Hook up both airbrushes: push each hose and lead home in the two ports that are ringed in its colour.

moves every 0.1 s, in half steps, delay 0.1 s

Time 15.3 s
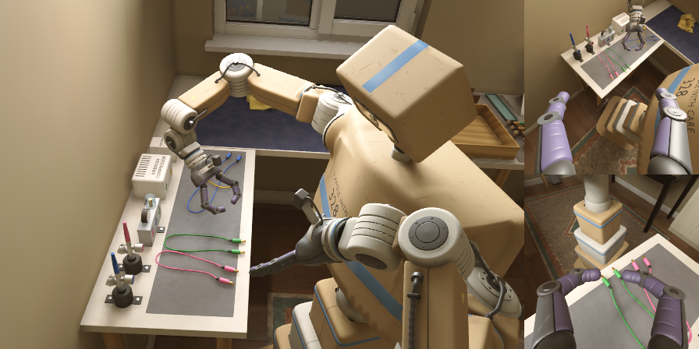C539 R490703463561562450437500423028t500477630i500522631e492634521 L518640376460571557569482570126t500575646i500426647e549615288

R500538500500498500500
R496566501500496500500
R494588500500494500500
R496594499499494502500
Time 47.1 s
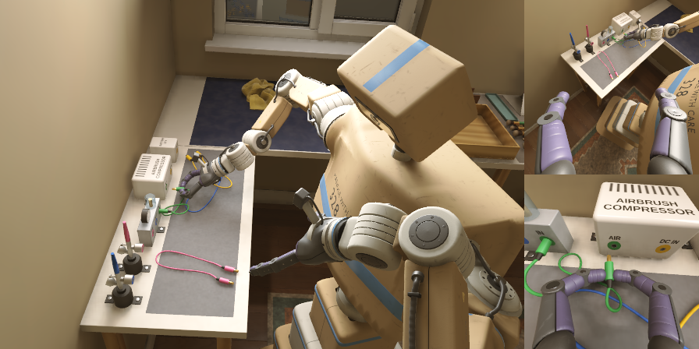C539 R447730510420560499499500600007t500485630i500509630e536658548 L518640376459571557569482570126t500575646i500426647e549615288

R497498503500504500500e511514497
R498498499e507508498
Re506506500
hold
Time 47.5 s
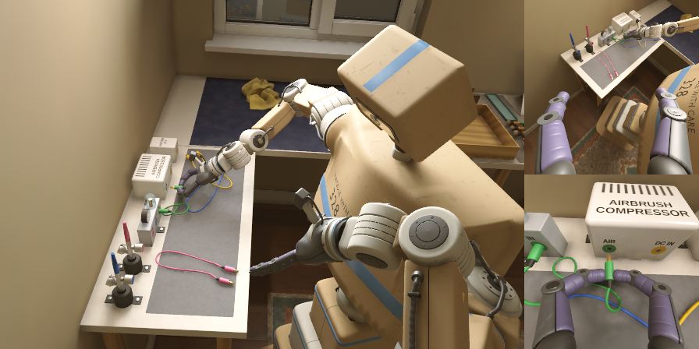C539 R446730511421561502502500600007t500485630i500508630e540664547 L518640376460571557569482570126t500575646i500426647e549615288

hold
hold
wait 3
R501500498
hold
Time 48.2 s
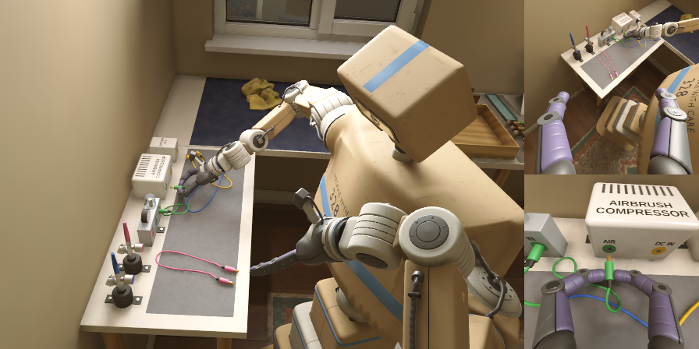C539 R445729511421561502502500600007t500485630i500508630e540665547 L518640376459571557569482570126t500575646i500426647e549615288

hold
R501500498
R497500497501506498500t500512492i500484490
R493500496499510497500t500513492e499522489
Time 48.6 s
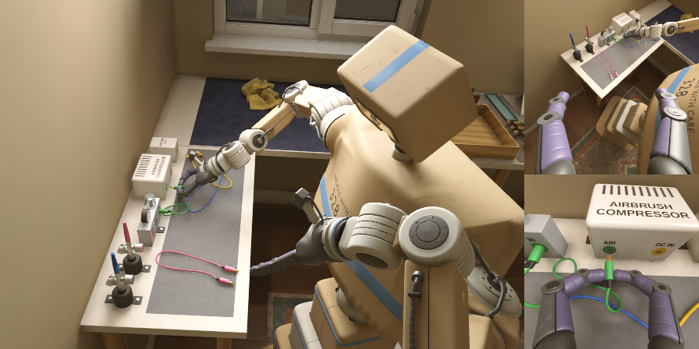C539 R445729511421561502502500600007t500485630i500508630e540665547 L518640376459571557569482570126t500575646i500426647e549615288

R493500496t500515491i500482489e502524488
R492500497500504500500e503520491
R492500499e500516494
R492500499e498514493
